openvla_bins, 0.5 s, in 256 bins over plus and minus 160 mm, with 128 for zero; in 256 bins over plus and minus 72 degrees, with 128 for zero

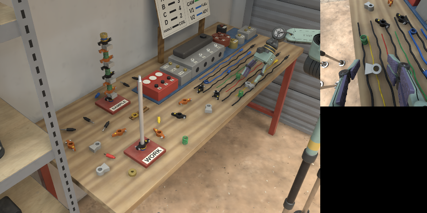R 464 -154 1668, -52 84 17, -59 -50 63, 64. Base. Camera 1674, 0 -79 -61

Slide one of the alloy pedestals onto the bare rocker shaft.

128 145 142 127 128 128 136 128 128 128
